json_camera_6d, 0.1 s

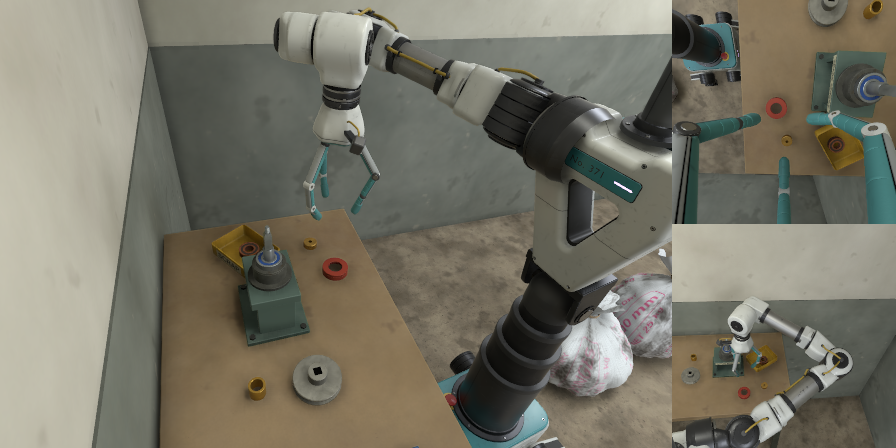R -6 -36 757, -7 77 63, -98 -16 9, 69, tips 0 -41 199, 35 20 199, -36 21 199. Camera 648, 6 -77 -63
{"arm": {"position": [-0.006, -0.036, 0.757], "rotation": [-0.177, 0.616, -0.767, -0.982, -0.164, 0.094], "gripper": 0.069, "thumb": [0.000, -0.041, 0.199], "index": [0.035, 0.020, 0.199], "middle": [-0.036, 0.021, 0.199]}}

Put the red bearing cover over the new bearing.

{"arm": {"position": [0.003, 0.012, 0.811], "rotation": [-0.176, 0.618, -0.766, -0.982, -0.159, 0.098], "gripper": 0.070, "thumb": [0.000, -0.041, 0.199], "index": [0.035, 0.020, 0.199], "middle": [-0.035, 0.020, 0.199]}}
